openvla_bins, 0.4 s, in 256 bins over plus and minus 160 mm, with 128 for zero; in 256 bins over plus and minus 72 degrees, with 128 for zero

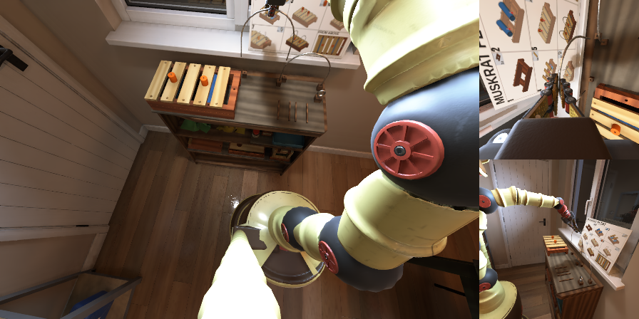R 106 -495 526, 6 -35 93, -7 93 35, 4. Base. Camera 628, 0 -36 -93

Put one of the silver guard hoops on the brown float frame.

65 135 121 127 119 101 0 128 128 128
